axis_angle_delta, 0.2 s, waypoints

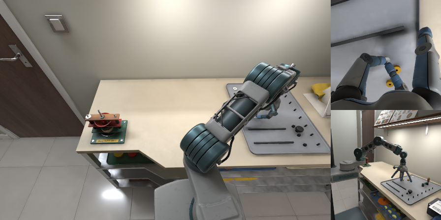R 508 -371 41, 0 0 -100, 87 50 0, 3, tips 0 -13 157, 106 0 152, 0 10 157, -100 0 155. Base. Head -3 52. Camera 16 159 734, 62 -3 -78, -5 -100 0

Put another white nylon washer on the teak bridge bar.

position: -0.3 5.0 1.1; rotation: 0.30 0.21 0.93 0.5; gripper: 0.0; thumb: 0.0 0.6 -0.3; index: 0.0 0.0 -0.1; middle: 0.0 -0.9 -0.4; ring: 0.3 0.0 0.2
base: 0.0 0.0 0.0
head: 0.1 0.0
